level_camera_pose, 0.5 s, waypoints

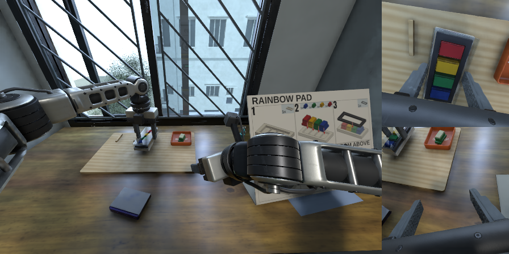R 51 277 279, -29 69 66, 91 0 40, 80. L -188 322 484, 0 100 0, 100 0 -9, 59. Base. Camera 378, 0 50 87, 100 0 0
R513569320471569566591500540080 L453580371500600500600500491059 B500500500

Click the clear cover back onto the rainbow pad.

L452584372500600500599500486050
